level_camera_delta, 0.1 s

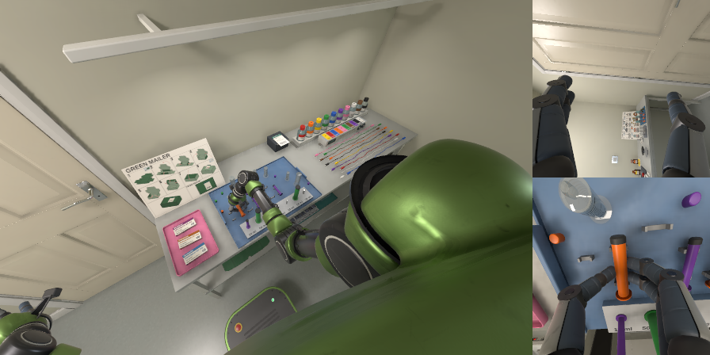R -143 860 464, -2 100 3, 83 0 56, 11, tips 0 -14 144, 12 14 146, -12 14 146. L -641 511 23, -92 0 39, 0 100 0, 126, tips 0 75 145, 12 -74 147, -12 -74 147. Base. Head -33 52. Camera 899, 0 78 62, 100 0 0

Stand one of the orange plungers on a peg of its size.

R503467499516500511489t500517493i500486494m500486494 L500500500 B500500500
